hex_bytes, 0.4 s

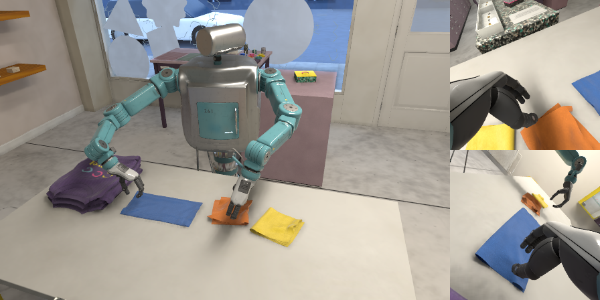R -398 756 1056, 2 100 -1, 96 -2 -29, 37, tips 15 21 124, 21 73 125, 4 73 126. L -5 718 895, -28 90 35, 23 -29 93, 34, tips 15 -22 124, 21 -71 125, 4 -71 125. Base. Camera 1618, -2 48 88, 100 4 0

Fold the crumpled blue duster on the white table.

87D5007F17FD7F48E19C8800800800800800800800800800800800800800800800A4D8008008008008008008008008007CF9158E5
